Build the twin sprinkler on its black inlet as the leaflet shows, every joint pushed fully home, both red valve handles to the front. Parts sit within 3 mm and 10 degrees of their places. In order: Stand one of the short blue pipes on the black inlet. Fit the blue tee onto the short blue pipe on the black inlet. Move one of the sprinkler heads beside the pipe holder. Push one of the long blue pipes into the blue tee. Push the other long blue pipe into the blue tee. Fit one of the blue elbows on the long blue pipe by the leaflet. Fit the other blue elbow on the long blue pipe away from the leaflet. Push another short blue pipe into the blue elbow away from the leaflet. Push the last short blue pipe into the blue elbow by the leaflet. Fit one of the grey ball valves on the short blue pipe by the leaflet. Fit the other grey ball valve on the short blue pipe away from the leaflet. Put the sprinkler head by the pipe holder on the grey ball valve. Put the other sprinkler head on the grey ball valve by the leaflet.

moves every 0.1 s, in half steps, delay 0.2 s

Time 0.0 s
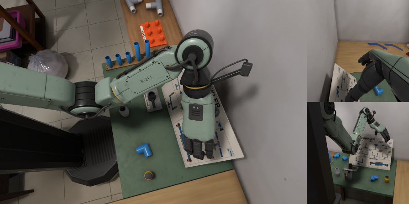C569 R538620270540592496474507404115t519487648i527625649m505626650r484626645e446611293

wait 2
Ri501500500m501500500r500488501
Ri502500500m502500500r500451492
Ri503500500m502500500r502430465
Rm502500500r503439437
Rr504471444
hold
Rr500500491
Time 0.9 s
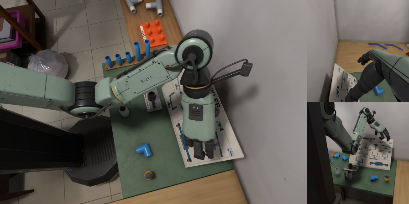C569 R538620270540592496474507404115t519487648i530625649m507626650r485555612e446611293

Ri500499500
R490506512500496500500t500504501i500494501m500496500
R477514530500490500500t500507501i500491501m500493500
R464522548498486501500t500510501i500489500m500490500
R455528561498482501500t500510500i500489500m500489500
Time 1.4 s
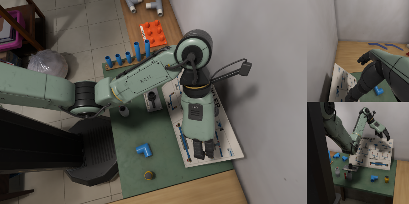C569 R537621271540592497476507403115t519488648i530623650m508625650r487549580e445612293

R449532571498480501500t500510500i500489500m500489500
R445536576496478502500t500511500i500490500m500489500
R443536577497476504500t500511500i500489500m500489500
R441536578499476503500t500511500i501489500m500489500
R440538580499476503500t500511500i501489500m500489500
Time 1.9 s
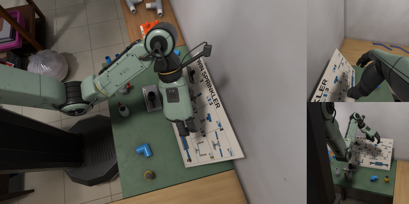C569 R524628288540592502493505400084t520503649i530605650m508608650r487549580e429621298

R440538580499476503500t500510500i500489500m500489500
R442538579499476503500t500510500i500495500m500489500
R444538579499476503500t500508500i500496500m500495500
R442538579499476503500t500502500m500496500
R442536579499476503500t500503500
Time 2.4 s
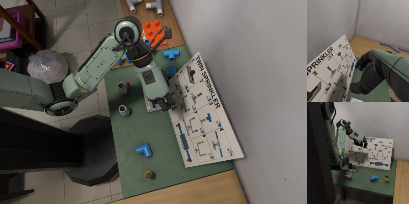C569 R508639311537593509516503401051t520520649i531589650m508591650r487549580e411628300

R442536579499476503500i500497500m500497500r500500499
R442538579499476503500t500508499i499495499m500495499r500500497
R442538579499476503500t500501500i500499500m501500500r500500499
R442538579501474502500i500502500r500500501
R442538579501474502500m500503500
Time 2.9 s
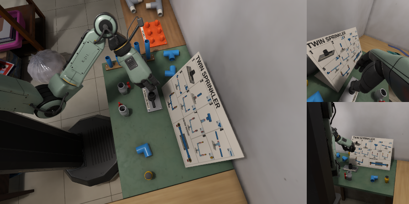C569 R491649334532593514538501408041t520526649i531585650m508586650r487549579e399631299

R442536579499476503500
R443538581499476503500
R443538581499476503500
R445536580499476503500
R445536578499476503500
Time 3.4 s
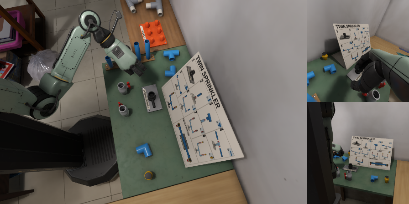C569 R475660356528594519559500419043t520525649i531587650m508587649r487549580e392632299

R449534571500478504500
R454530564500480504500
R466526551501484502500
R478524541501488502500
R488516524501492502500
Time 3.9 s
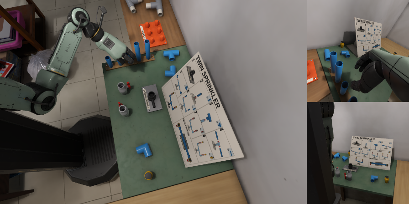C569 R460669377521595523574499433043t520525649i531587650m508587649r487549580e389632303

R496506509
hold
hold
R500500500
hold
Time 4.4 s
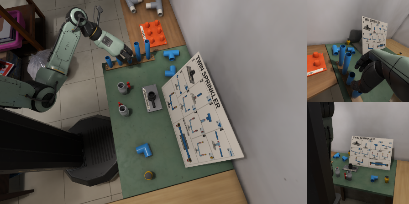C569 R456673383519595524578500438043t520525649i531587650m508587649r487549580e389631305

hold
hold
R506512504t500503500i500498500m500499500
R513526507t500501500i500499500
R514534509t500508499i500496500m500497500r500500499
R511534508t500502500i500499500m500500501r499500500
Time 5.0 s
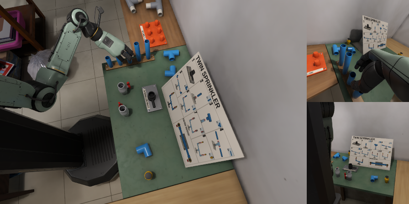C569 R457675383519595524578500438041t520526649i531586650m508587649r487549580e389631305

R506528508i500498500m500497500r499500500
R505522504t500507499i499496499m500496499r500500499
R503512501t500499500i500499500m500499500r501500500
Rm500499500
hold
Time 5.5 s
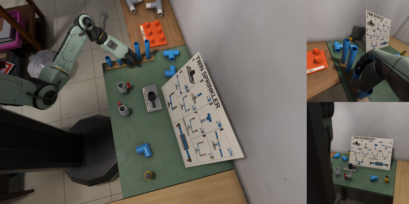C569 R459683385519595524578500438031t520533648i530582649m508583649r486549579e391631307

hold
Rt500501500i500499500m500499500
Rt500504500i500495500m500496500
hold
Rt500504500i500495500m500496500
Rt500504500i500495500m500496500
Ri500495500m500496500
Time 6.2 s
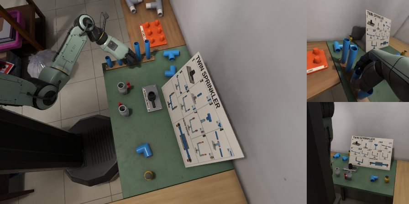C569 R459683385519595524578500438029t520532648i531579650m508580650r487549580e391631307

Rt500503500i500495500m500496500
Rt500499500i500499500m500496500
Rm500496500
Rt500502500i500498500m501500500
Rt501509498i499495499m500499499r500500499
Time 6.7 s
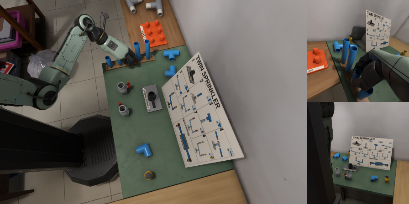C569 R459683385519595524578500438021t520535649i531574650m508575650r487549580e391631307

Rt501514497i499493498m500497498r500500496
R500498500t501512497i499494498
R500488500i499493498m500495498r500500496
R500478500r500500497
R500472500r500500497
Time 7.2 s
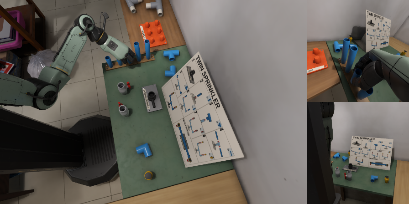C569 R459683385519595524578500438018t519536649i531573650m508574649r487549576e391631307

R500468500i499494498r500500497
R500466500r500501497
R500468500r499501497
R500480500
R500494500r500501497
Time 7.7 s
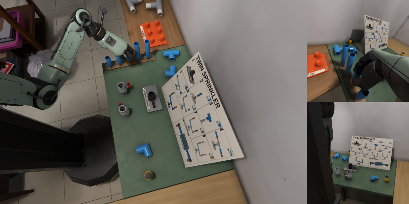C569 R459675385519595524578500438018t519536649i531573650m508574649r487549572e391631307

hold
hold
Rr500501499
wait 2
R511492481500506500500
R521482462500512500500
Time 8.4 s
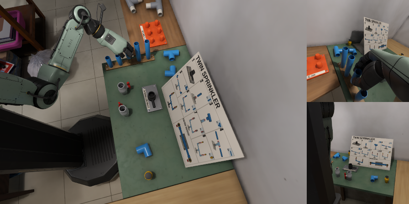C569 R459672385519595524578500438018t519536649i531573650m508574649r487551568e391631308

R530476449500514500500
R534476440498516501500t502512497
R538476429498518501500
R544478423500520500500t502513497i499493498m499494498
R546484418497520499500t502515496i498492498
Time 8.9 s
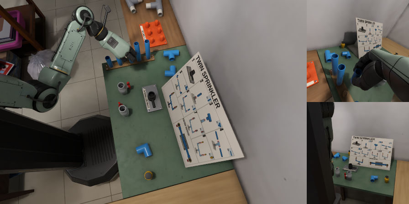C569 R466668374521595522571500430018t519536649i531573650m508574649r487551567e392631305

R547488417497518499500
R547492417499516498500t502515496
R546498418497516499500i499491497
R545504421497514499500
R544510423499512498500
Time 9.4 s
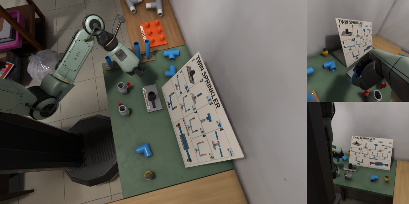C569 R478664351524595518558500419018t520537649i531573650m508574649r487551567e392632298

R538516433499510498500
R531518446497508499500
R520522465497506499500
R512524480
R504516491
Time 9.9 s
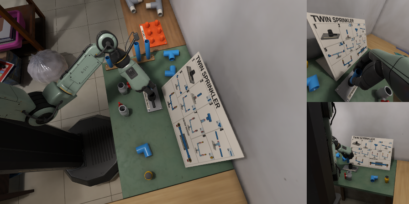C569 R489667332526596515549500413017t520537649i531572650m508574649r487551567e392633293

hold
hold
R500500500
hold
hold
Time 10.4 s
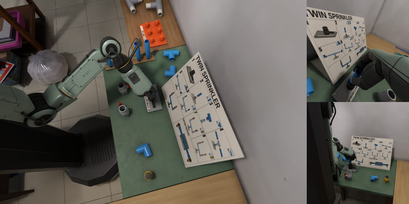C569 R491670329526596514548499412017t520537649i531572650m508574649r487551567e392633292

R501500502498500501500
R501502502497500504500
R501504502497500504500
R503504501496500502500
R501506502
R500508500
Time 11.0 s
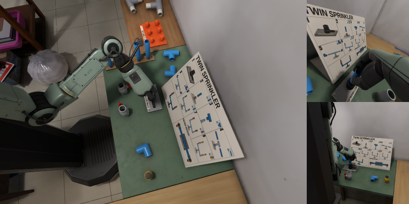C569 R491671329524596512548498412017t520537649i531572650m508574649r487551567e393633293

R500512500t501515496
R500512500
hold
R500502500
hold
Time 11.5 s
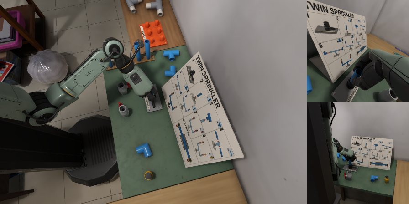C569 R491673329524596511548498413017t520537649i531572650m508574649r487551567e393633294

hold
hold
R500506500t501517495i498490497m500492497
R500512500t502523492i497487495m500489495
R500516500t502524491
R500516500t502525491i497486495m500488495
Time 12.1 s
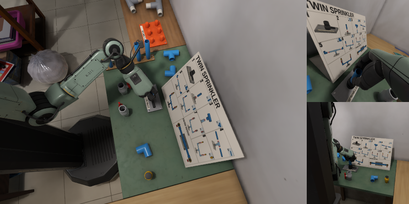C569 R491674329524596511548498413017t520537648i531572650m508574649r487551567e393633293

R500518500t502525492
R500518500
R500516500
hold
hold
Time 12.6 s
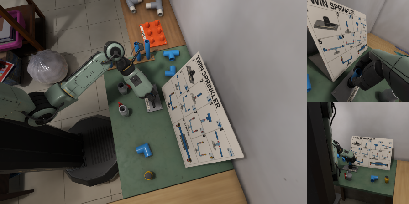C569 R491677329525596511548498412016t520537648i531572650m508573649r487551567e393633293

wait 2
R500504500t501513497i499493498m500494498
R500500500t499500500i500499500m500499500
R500500500t500499500i500501500m500501500
R500500500
Rt500500499i499501500m500501500
Rt500499500i500501500m500501500
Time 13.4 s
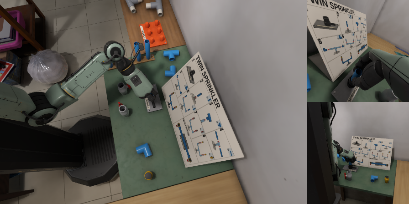C569 R491677329524596511548498412020t519535649i532573650m508575650r487551567e393633293

Rt500496500i500505500m500505500r500500501
R500496500t500491500i500511499m500510500r500498506
R495476498t500490500i499514499m500512500
R490454498t500489500i499513500m500512500r500499506
R496444505496494502500t500490500i500511500m500510500r500499506
R505444518492486506500t500489500i500510500m500510500r500499506
R521452541487478509500t500489500i500510500m500511500
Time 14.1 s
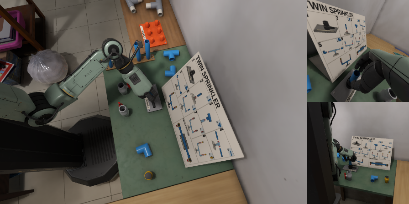C569 R490672329525596511548498413045t519525649i531588650m508588650r487549573e392633293

R537462562483474511500t500488500i500510500m500511500
R545468578481470512500t500488500i500511500m500511500
R548470585481468512500t500488500i500511500m500511500
R547472591482470509500t500489500i500511500m500511500
R547474595482470509500t500490500i500510500m500511500
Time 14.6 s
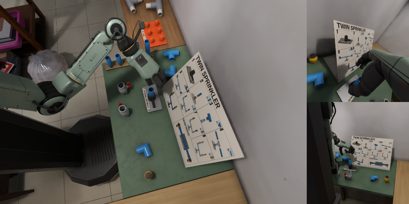C569 R496660342515599502566492426078t519507649i531604650m508604650r487548579e403629304

R547476595482470509500m500507500
R545476596482470509500
R540478594480470510500
R536478592480470510500
R533478586482470509500
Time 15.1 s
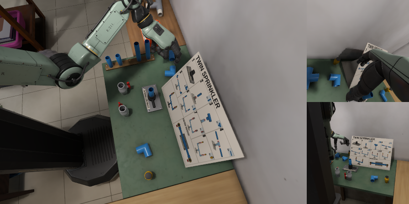C569 R509653367506599486586488450105t519494649i531618650m508618650r487548579e420617325

R529480582482470509500
R522482574482470509500
R517482568483472511500
R511482560485474510500
R507482553484474508500
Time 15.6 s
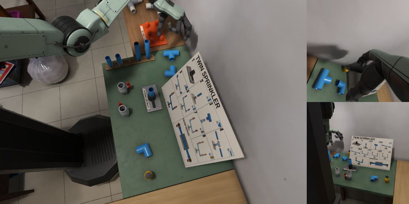C569 R518647390502594467597490479106t519494649i531618650m508618650r487548579e431598344

R504484547484474508500
R501482545484476508500
R499486532488482506500
hold
hold
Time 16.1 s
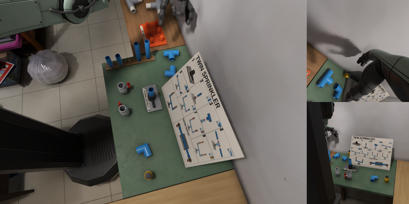C569 R519642403503587452600499504106t519494649i531618650m508618650r487548579e437576358

hold
hold
R500504500
R500512500500498500500e499518498
R500522500e498532496
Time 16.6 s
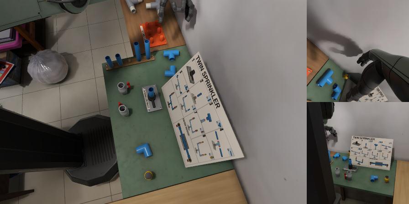C569 R519641405504586450600500508106t519494649i531618650m508618650r487548579e437573360

R500534500e500536500
R501540502e501534502
R500550500e502530504
R500542500e501532502
R500536500e501534502
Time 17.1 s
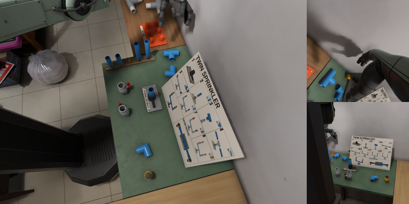C569 R519648405504586450600500508106t519494649i531618650m508618650r487548579e437580359

R500534500e500536500
R500538500e500536500
R500538500e500538500
R500538500e500538500
R500536500e500538500
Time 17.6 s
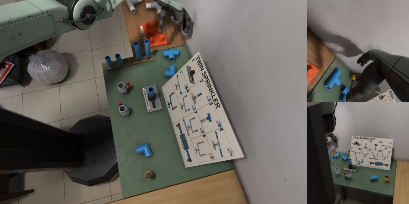C569 R519660405504586450600500508106t519494649i531618650m508618650r487548579e437589360

R500538500e500538500
R500540500e500540500
R500538500e500544500
R500538500e499544498
R500540500e500540500
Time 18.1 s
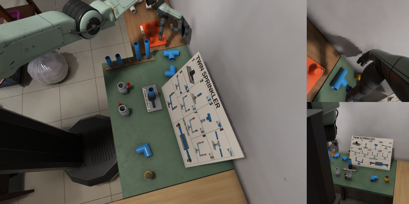C569 R519671405504586450600500508106t519494649i531618650m508618650r487548579e437600360

R500540500e500540500
R500540500e500540500
R500538500e499544498
R500528500e498552496
R499516498e498536496
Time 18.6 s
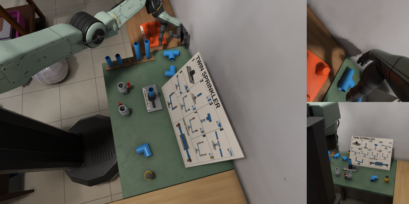C569 R519682405504586450600500508106t519494649i531618650m508618650r487548579e437612360

Re500512500
R500498500
hold
hold
hold
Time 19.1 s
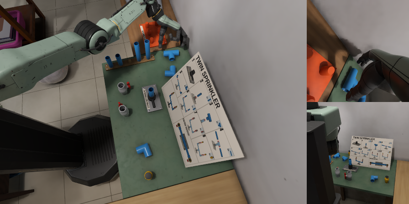C569 R519686405504586450600500508106t519494649i531618650m508618650r487548579e437619359

R501510493t500503500i500497500m500497500
R502518486500502500500t500502500i500498500m500499500
R504526482t500510502i500494501m500495500r500500498
R504528482t500501500i500498500m500498500r500500501
R501526484t500505500i500497500m500497500r499500500
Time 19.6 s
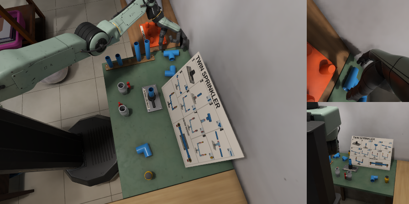C569 R520688403504586450600500508101t519496649i531616650m508617650r487548579e437620358

R501522488t501511500i500494500m500494500r500501498
R501520488t500498499i500501500m499500500r500500501
R502516490m500501500r500500501
R502508495t500492499
hold
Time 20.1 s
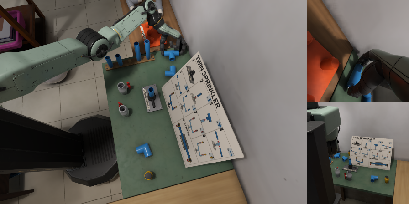C569 R520695400504586450600500508089t520504649i531611650m508612650r487549579e436625356

Ri500501500
hold
Rt500502500i500499500m500498500
Rt500506500i500496500m500495500
hold
Rt500505500i500496500m500495500
Rt500505500i500496500m500495500
Rt500505500i500496500m500495500
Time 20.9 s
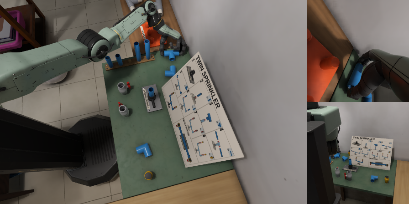C569 R520695399504586450600500508089t520503649i531611650m508610650r486549580e436626355

Rt500505500i500495500m500495500
Rt500505500i500495500m500495500
Rt499500500i501500500m500499500
Rt500504500i500499500m500499500r500500499
Rt500509500i500497500m500497499r500500497
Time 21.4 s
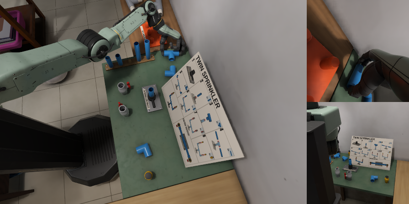C569 R520695399504586450600500508078t520508649i530607650m508603650r486549580e436626355

Rt501514500i500494500m500495499r500500496
Rt500512500m500494499
R500490500t500512499i500490500m499493499r500500497
R500478500r500500497
R499470498i500489500r500500497
